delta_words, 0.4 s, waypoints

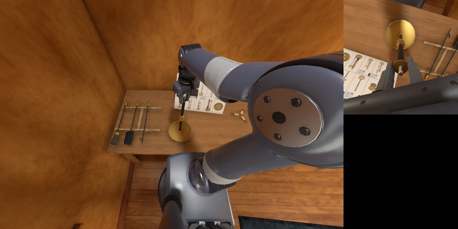R 62 441 369, 0 100 0, -87 0 -50, 27. Base. Head 0 57. Camera 835, 0 84 54, 100 0 0

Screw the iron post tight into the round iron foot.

R up 2 ccw 38 open 16 B500500500
